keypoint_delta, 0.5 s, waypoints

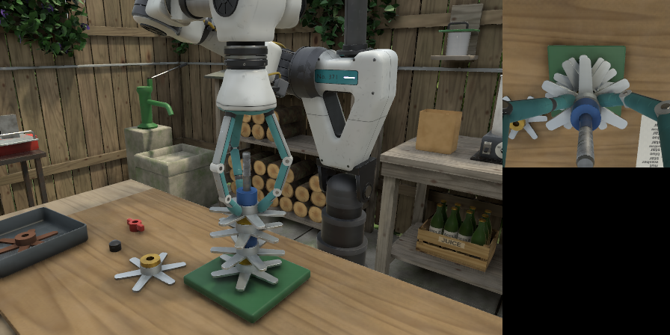R -8 225 538, 0 100 0, 33 0 -94, 29, tips 0 -21 198, 18 10 198, -18 10 198. Base. Camera 376, 0 29 96, 100 1 0

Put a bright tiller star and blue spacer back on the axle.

R500485500496500513504500489t500492500i507504500m493504500 B500500500
